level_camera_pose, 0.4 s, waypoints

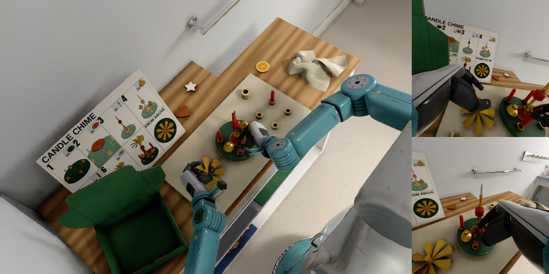R -16 1052 522, -58 81 7, 11 -1 99, 1, tips 15 35 124, 16 56 126, 7 45 63. L -131 1044 439, 34 59 73, 91 0 -42, 16, tips 15 -25 124, 15 -68 125, 7 -44 74. Base. Camera 2027, -11 88 46, 99 12 0
R496763380442581507511499599001t500500500i500500500m500500500 L467761360534559573591500458016t500500500i500500500m500500500 B500500500

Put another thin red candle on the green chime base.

R496764380442581507511499599000t501510497i502490495 L467761360534559574591500458015i499500500
